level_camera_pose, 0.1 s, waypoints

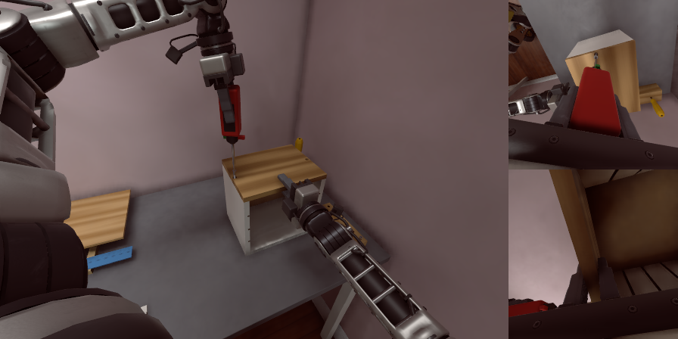R 77 368 467, -40 0 92, 0 100 0, 15. L -51 177 475, 16 99 -1, 10 0 99, 42. Base. Head 39 35. Camera 1361, 0 57 82, 100 0 0
R519592367460500592500600500015 L487544369516599499510500599042 B500500500 E500500

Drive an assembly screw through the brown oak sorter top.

R519592367461500592500600500000 L487546369516599498513500599032
